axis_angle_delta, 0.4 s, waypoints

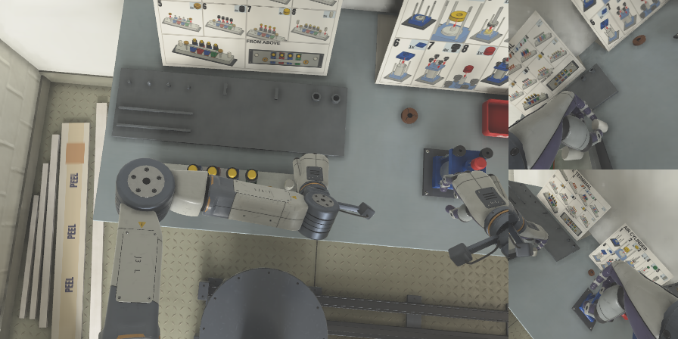R 438 -293 232, 0 0 -100, 95 30 0, 14, tips 15 26 124, 15 67 125, 6 43 74, -10 40 66, -22 39 60. L 485 -54 47, 0 0 -100, -100 0 0, 8, tips 15 -31 124, 16 -62 125, 6 -44 67, -9 -40 59, -21 -39 53. Camera 325 86 1078, 16 0 -99, 9 -100 1

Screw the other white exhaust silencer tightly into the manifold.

right position: 0.0 0.0 0.0; gripper: 1.3; thumb: 0.0 0.0 0.0; index: 0.0 0.0 0.0; middle: 0.0 0.0 0.0; ring: 0.0 0.0 0.0; little: 0.0 0.0 0.0
left position: 0.1 0.0 7.3; gripper: 0.0; thumb: 0.2 -1.1 -0.3; index: 0.2 1.1 -0.3; middle: 0.0 0.0 -0.4; ring: 0.0 -0.1 -0.2; little: 0.0 -0.1 -0.1
